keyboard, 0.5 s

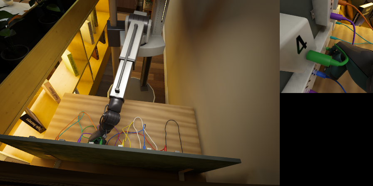R -155 846 198, 18 82 -54, -96 27 9, 0, tips 12 38 104, 20 57 103, 7 32 70, -8 29 64, -17 31 56. Base. Camera 899, 8 81 58, 100 -9 0

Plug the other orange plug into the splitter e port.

> a1 i1 j5 thumb 1 5 -6 index 1 -3 -5
